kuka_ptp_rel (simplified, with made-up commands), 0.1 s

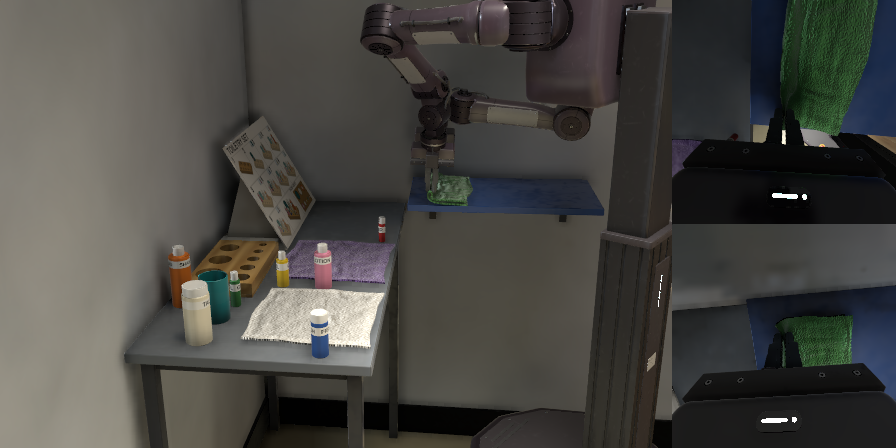R joints 18 5 -27 85 11 -95 70, 542 -133 122, 15 -15 -98, -83 -56 -4, 4. L joints 89 19 -122 100 -47 -13 111, 436 23 122, 14 -16 -98, -83 -56 -3, 4. Torso joints 869. Base. Camera -704 1630 688, 64 -70 -32, -74 -67 -2

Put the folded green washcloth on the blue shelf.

R: PTP_REL {A1 1.02, A2 -0.73, A3 -0.20, A4 -2.16, A5 -0.04, A6 0.61, A7 0.16}
R: GRIP(0.0)
L: PTP_REL {A1 -0.03, A2 -0.01, A3 -0.86, A4 -1.12, A5 1.12, A6 0.87, A7 -0.88}
L: GRIP(0.0)
